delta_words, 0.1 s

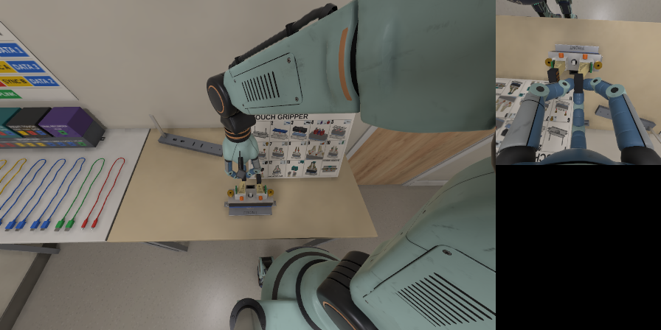R -13 441 249, 6 99 -12, -89 11 44, 10, tips 0 -13 146, 11 8 146, -10 6 146. Base. Head 0 58. Camera 705, 0 85 53, 100 0 0

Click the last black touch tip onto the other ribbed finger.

R down 1 tipaway 0 close 10t499511495i485487489m510497495 B500500500
